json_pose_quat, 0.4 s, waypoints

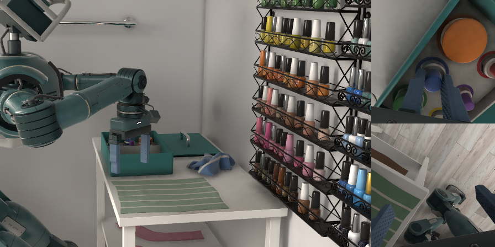R 319 -337 868, 0 0 -100, -70 -71 0, 110. L 414 400 763, 1 0 -100, 42 -91 1, 22. Base. Camera 128 -1768 1273, 22 95 -20, 98 -22 2
{"right": {"position": [0.319, -0.337, 0.868], "rotation": [0.001, -0.925, 0.379, 0.002], "gripper": 0.110}, "left": {"position": [0.414, 0.400, 0.763], "rotation": [0.003, 0.977, 0.213, 0.002], "gripper": 0.022}, "base": [0.000, 0.000, 0.000]}

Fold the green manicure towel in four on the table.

{"right": {"position": [0.382, -0.315, 0.843], "rotation": [0.001, -0.889, 0.458, 0.002], "gripper": 0.056}, "left": {"position": [0.415, 0.400, 0.788], "rotation": [0.004, 0.978, 0.206, 0.002], "gripper": 0.044}}
